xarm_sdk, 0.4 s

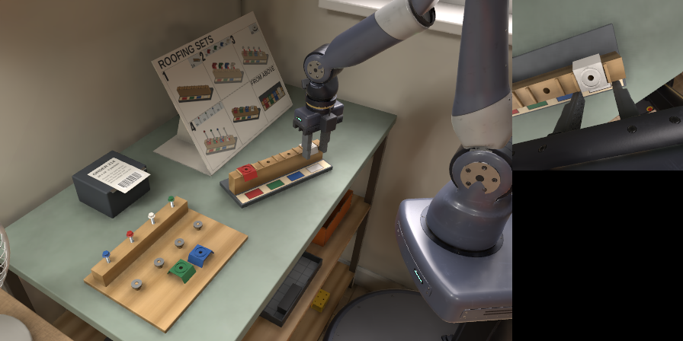R 330 -237 65, -1 -1 -100, -88 -47 1, 41. Base. Camera 554 616 672, -8 -79 -61, -100 9 1
arm.set_servo_cartesian([330.4, -236.6, 65.2, 179.4, -0.2, -61.9])
arm.set_gripper_position(317)
base.move(0.0, 0.0, 0.0)

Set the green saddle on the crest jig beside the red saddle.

arm.set_servo_cartesian([360.5, -209.6, 101.8, 179.6, 0.0, -59.3])
arm.set_gripper_position(334)
